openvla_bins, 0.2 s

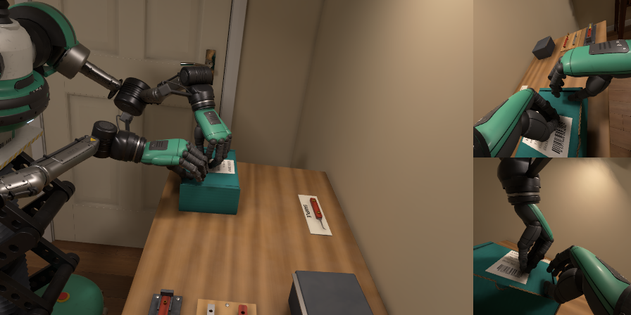R -97 36 915, 51 65 57, 86 -41 -31, 17, tips 16 31 123, 21 63 126, 4 63 125, -12 63 121, -28 66 109. L -82 17 971, -19 89 42, -65 -43 62, 0, tips 14 -42 122, 22 -50 125, 4 -49 125, -13 -51 122, -28 -53 110. Base. Camera 532, 12 -89 -43

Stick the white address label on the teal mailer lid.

128 128 128 128 128 128 95 128 127 128 128 128 128 128 128 128 128 128 128 128 128 128 112 126 127 128 128 128 0 128 128 128 128 128 128 129 128 127 128 128 128 128 128 128 128 128 128
